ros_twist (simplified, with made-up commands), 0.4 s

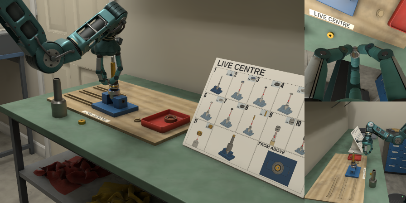R 508 -35 172, 0 0 -100, -33 -94 0, 12, tips 0 -15 152, 12 7 152, -13 7 152. Camera -484 -966 552, 76 56 -32, 59 -80 -1

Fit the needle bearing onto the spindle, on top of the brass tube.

twist: {linear: {x: 0.132, y: 0.094, z: 0.168}, angular: {x: -0.01, y: 0.00, z: -0.14}}
gripper: {position: 0.000}
thumb: {thumb_x: 0.000, thumb_y: 0.000, thumb_z: 0.000}
index: {index_x: 0.000, index_y: 0.000, index_z: 0.000}
middle: {middle_x: 0.000, middle_y: 0.000, middle_z: 0.000}
